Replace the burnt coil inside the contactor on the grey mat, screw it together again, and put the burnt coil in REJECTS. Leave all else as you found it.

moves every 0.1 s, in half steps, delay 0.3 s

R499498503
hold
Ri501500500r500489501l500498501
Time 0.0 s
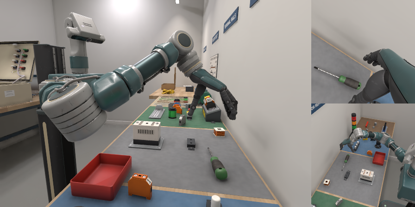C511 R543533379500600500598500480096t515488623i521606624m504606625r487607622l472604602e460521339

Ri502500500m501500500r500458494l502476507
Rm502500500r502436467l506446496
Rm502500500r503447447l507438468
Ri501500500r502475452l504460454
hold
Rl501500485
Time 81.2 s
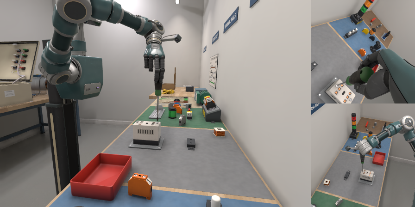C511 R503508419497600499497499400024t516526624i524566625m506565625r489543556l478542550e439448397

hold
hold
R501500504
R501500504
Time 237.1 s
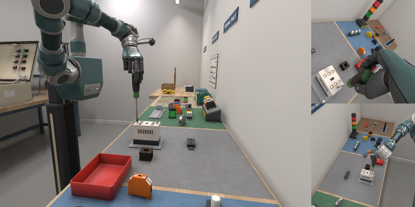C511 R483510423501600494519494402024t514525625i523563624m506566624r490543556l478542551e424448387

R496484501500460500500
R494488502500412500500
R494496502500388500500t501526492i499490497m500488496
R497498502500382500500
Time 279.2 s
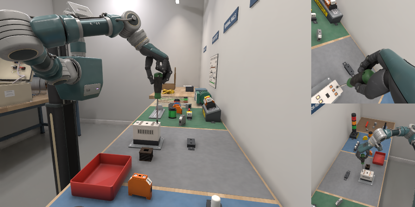C511 R503510419504600498598497521023t514526625i523563624m507567625r490543556l478542551e414481365

R500504503500542500500
R498504504500540500500
R497504502498530501500t505525492
R498504501498520501500
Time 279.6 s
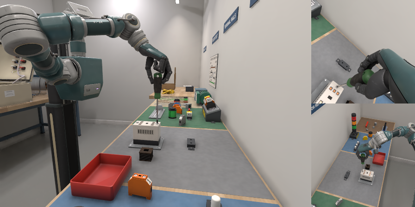C511 R503510419503600498600497492023t513526624i523563624m507567625r490543556l478542551e417478366

R498498501500498500500
hold
hold
R498500504
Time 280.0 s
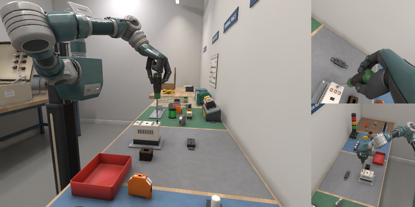C511 R503510419502600497597497474023t513526624i523563624m507567625r490543556l478542551e420475368

hold
R498500504500502500500t506525492
R498502501500516500500
R498504501499528498500
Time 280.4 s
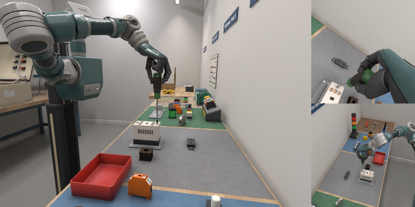C511 R503510420503600498598497478023t514526625i524563624m507567625r490543556l478542551e420476368

R498504504499522498500
hold
hold
hold
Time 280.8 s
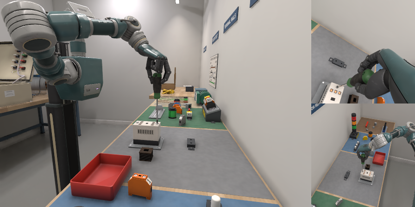C511 R503510419503600497594496467023t514526625i524563624m507567625r490543556l478542551e421475369

R500504503500518503500
R500504503500534503500
R501504504500542500500
R500504503500542500500t508525492i498491497e524478522
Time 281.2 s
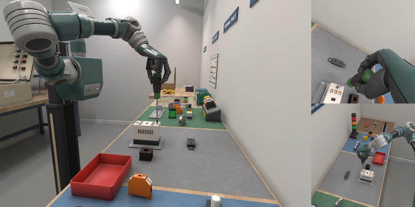C511 R503510419503600497594496465023t514526625i524563624m507567625r490543556l478542551e422474369

R498504501500542500500
R497504502498542501500
R497504502498542501500
R500504503498542501500
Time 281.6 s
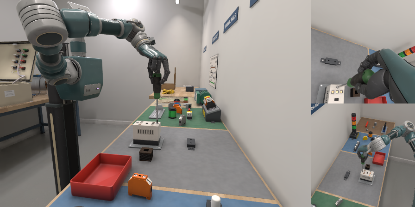C511 R503510420502600497580497440023t513526624i523563624m507568625r490543556l478542551e427470373

R500498503500486500500t511525491m498484494
hold
hold
hold
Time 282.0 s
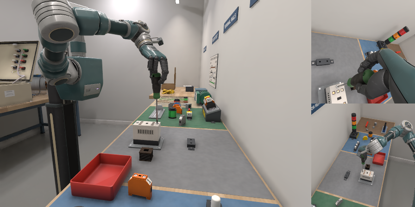C511 R503510420500600496563496422023t511526624i523562624m507568625r490543556l478542551e433467378

hold
R498492504
R497486502
R498482501
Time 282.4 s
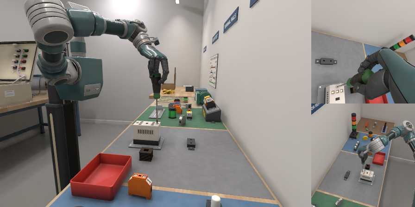C511 R503510420501600496573496432024t515526624i523563624m506567625r490543556l478542551e430469376

R504478502
R524468499500490497500
R550460492500478497500t502526491i499492497m500487494e502496503
R576466485500464500500e511504504
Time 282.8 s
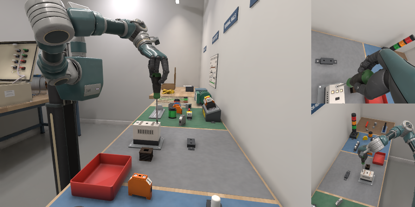C511 R503510419500600496573497432024t516526624i523563624m506567625r490543556l478542551e430469376

R596486477501454502500t494525492i499490497m500489496e520518503
R604496469504450499500e522532499
R598502461509450496500e521540494
R588510443522454493500e515554486
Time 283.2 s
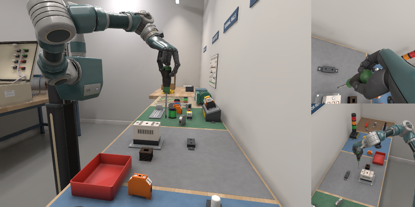C511 R515503417502600497585497447023t520527624i523564624m506566625r490543556l478542551e431468377

R577516426534460492500e512562483
R571532416541472491500e516568488
R565546418542482493500
R557564426541492494500
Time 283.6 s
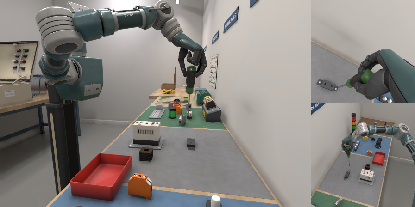C511 R535503407504600509597498478023t516527624i523563624m506567626r490543556l478542551e436475376

R545578433539496495500
R527590439538500497500
R513594445536500498500
R505588456533500497500
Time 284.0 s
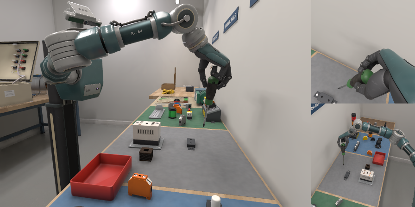C511 R548513392505593537599499489023t516527624i523563624m506567626r490543556l478542551e441488376

R499578468526500498500
R497562482516500498500t502525492i499491497m500486494
R496546491509500498500
R496532498504500499500
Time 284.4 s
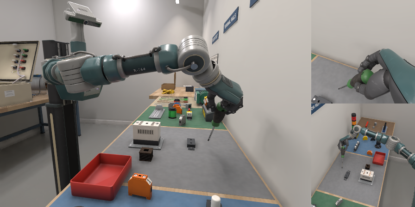C511 R552531381506580559599500489023t516527624i523563624m506567626r490543556l478542551e446503378

R497524502
R498512504
hold
hold
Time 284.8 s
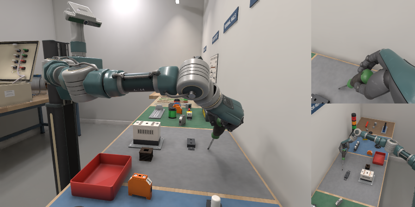C511 R551541379507576564599500489023t516527624i524563624m507567626r490543556l478542551e447510380

hold
hold
hold
R496496505
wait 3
R496500505t501522493i498493498m499488495
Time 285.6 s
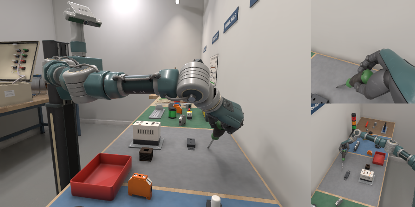C511 R552542379507576564599500489023t516527624i524563624m507567626r490543556l478542551e448510380

R497502502t501517495i499496498m499490496
R496504498496500501500t501513496i499497499m499492497
R495506494491498502500t500510498i500498500m500493498
R494514485486498501500t499508498i500498500m500494498
R493524480481500502500t499507499i500498500e501494502
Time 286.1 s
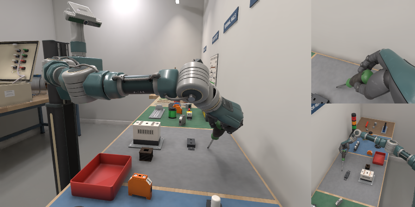C511 R551542379507577564599500489024t517527624i523564624m506567626r490543556l478542551e447511380

R492534476476500501500t499506499i500499500m500495498l500500501
R491538474472500503500t499505499r500499501l500499501
R490542477471500502500r500499502l500499502
R491546482471500502500l501499502
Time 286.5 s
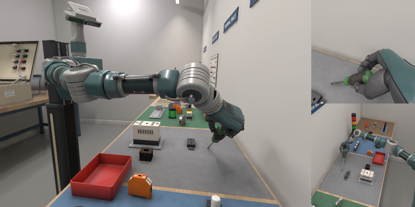C511 R551545376506581559600500490025t517526624i524564625m506568626r490543556l478542551e448510380

R491548484471500502500t500505499i499500500r500500502
R493548488472500503500
R494548492474500502500m500496499r500499501l500500501
R495544496476500501500t500505499r500499501
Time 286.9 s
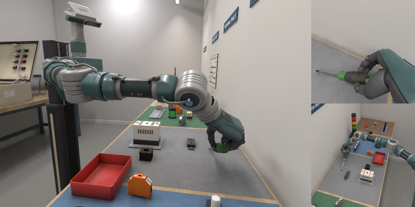C511 R549555369504592540599500490026t516525624i524565625m506568626r490542558l478541552e446511378

R494536499480500503500
R496526501484500502500
R497520502488500501500i501499500m500497499l501499501e502500503
R497522502i501500500e508502504
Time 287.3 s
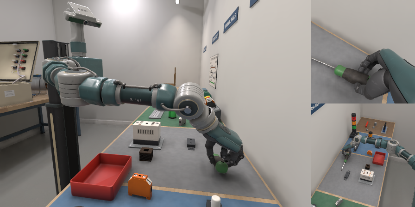C511 R549566366502597522600500490026t516525624i523566625m506568626r490542559l478541554e444513377

hold
R498516501498500501500
R497514502
hold
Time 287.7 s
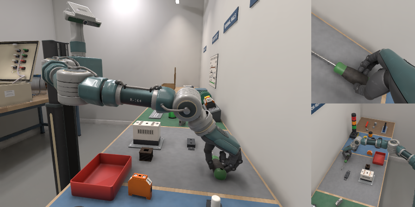C511 R548568365502599514599499490026t517524624i524565625m506565625r490541560l479540554e443512377

hold
Rt500505500m500500501
R497512502t500502500m500500501
R497510502t500499500i500501500m500501500
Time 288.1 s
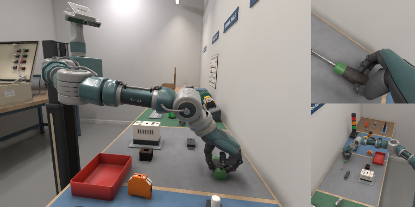C511 R548569365502599514599499490027t517523624i524566625m506565625r490541560l479540555e443512377

R498500504i500501500m500500499
R498462504t500499500i500502500m500502499
R495420506500496500500t500499500i500503500m500503500
R480396513497472500500t500495500i500507500m500507500r500500501l500500501
R457400523494444499500t499490499i500512500m500513500r500499503l500500502
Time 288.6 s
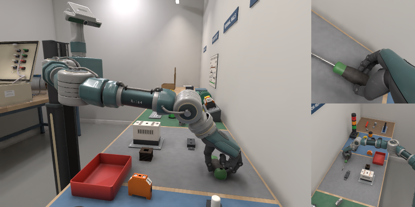C511 R548570365501599514599500490030t517521625i524567625m507566625r490541560l479540555e443513377

R428428534494428499500t499486499i500516500m500516500r500498503
R405458544494426499500t499490499m500513500r500499503l500500502e445492464
R392482549496426498500t499495500r500500502l500500502e435498461
R388492555496424498500r500500502
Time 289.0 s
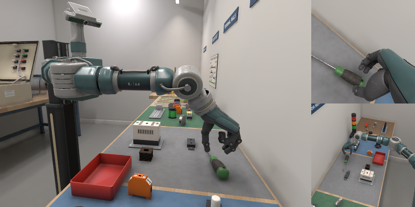C511 R544553367499599511600500509041t517517625i524574625m507574625r490541561l478540555e440506374

R388498555496424498500r500500502l500500502
R388502555498426497500
R389510552498426497500
R395518550499428496500l501499501e454510485
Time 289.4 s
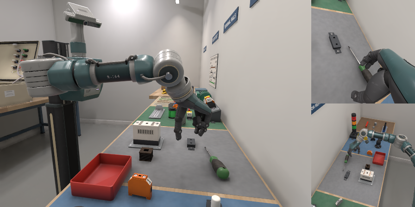C511 R524547376496600505582500558063t515507624i524586625m507586625r490540564l478540558e427505366

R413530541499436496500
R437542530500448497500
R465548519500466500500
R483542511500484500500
